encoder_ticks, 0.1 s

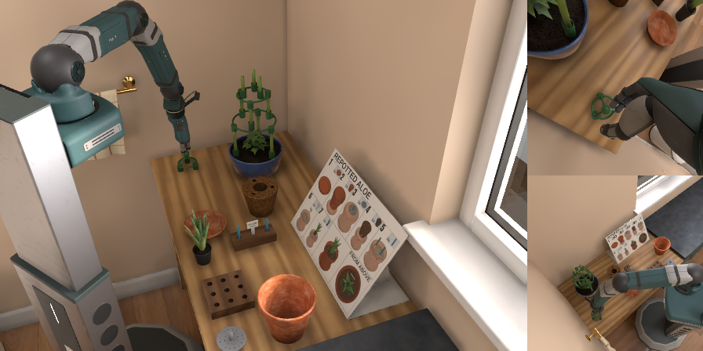R joints -18 84 72 23 151, 592 177 123, 42 44 -79, -54 -58 -61, 37, tips 15 20 125, 21 73 125, 4 73 125. Torso joints 925. Base. Camera -568 -1023 1164, 65 47 -60, 57 -82 -3
1843,3005,2865,2313,3765,37,15,20,125,21,73,125,4,73,125,925,0,0,2048

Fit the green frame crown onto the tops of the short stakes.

1841,3040,2826,2322,3796,38,15,20,124,21,72,125,4,73,125,926,0,0,2048
